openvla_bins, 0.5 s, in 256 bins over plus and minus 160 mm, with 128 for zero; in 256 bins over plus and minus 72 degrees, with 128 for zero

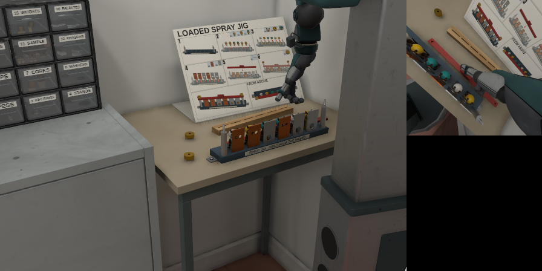R 290 -96 1265, 32 94 -14, -39 26 88, 0, tips 82 77 87, 23 73 102, 5 76 107. Base. Camera 551, -2 -91 -42

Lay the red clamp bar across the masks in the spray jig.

128 128 128 128 128 128 42 132 105 136 128 128 128 128 128 128 128 128 128
